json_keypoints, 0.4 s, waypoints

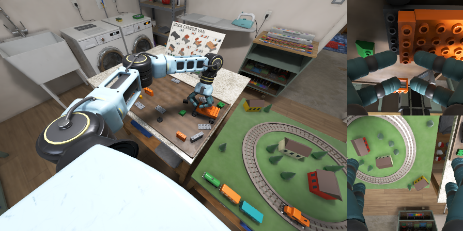R 546 -166 1301, 0 0 -100, 0 100 0, 112, tips 19 -66 131, 19 66 131, -19 66 131, -19 -66 131. L 501 210 950, -35 -9 -93, 22 -98 2, 17, tips 19 16 109, 19 -16 109, -19 -13 108, -19 14 109. Base. Head 40 53. Camera 112 49 1409, 46 39 -80, 64 -76 0
{"right": {"points": [545.7, -165.4, 1420.9, 545.5, -231.4, 1301.0, 545.6, -99.7, 1300.8], "thumb": [18.6, -65.9, 131.2], "index": [18.6, 65.7, 131.2], "middle": [-18.6, 65.7, 131.2], "ring": [-18.6, -65.7, 131.2]}, "left": {"points": [543.4, 221.1, 1061.6, 505.3, 192.0, 950.1, 497.3, 227.6, 949.5], "thumb": [18.6, 16.4, 108.9], "index": [18.6, -16.3, 108.9], "middle": [-18.6, -13.0, 108.3], "ring": [-18.6, 13.6, 108.7]}, "base": [0.0, 0.0, 0.000], "head": [0.700, 0.919]}

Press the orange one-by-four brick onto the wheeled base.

{"right": {"points": [545.3, -165.0, 1420.7, 545.4, -230.9, 1300.7, 545.4, -99.2, 1300.7]}, "left": {"points": [543.8, 220.9, 1068.0, 505.7, 191.0, 956.6, 497.4, 228.2, 955.9], "thumb": [18.6, 17.3, 108.8], "index": [18.6, -16.5, 108.9], "middle": [-18.6, -17.0, 109.3], "ring": [-18.6, 17.2, 108.8]}, "base": [-0.6, -0.4, 0.000]}
